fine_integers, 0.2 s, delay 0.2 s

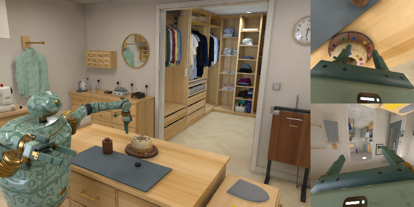R 400 -354 1296, 96 6 -29, -12 97 -21, 110. L 309 666 1026, 1 1 -100, -38 92 1, 64. Base. Camera 829 -1056 1671, -16 96 -23, 99 17 1
40031,-35373,129647,-2628,18466,-1138,11000,30884,66594,102556,-6150,30731,177,6374,0,0,0

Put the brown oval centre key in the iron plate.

40070,-35399,129620,-2630,18471,-1134,11000,22301,60026,102606,-2184,31354,39,6374,3,-5,-1
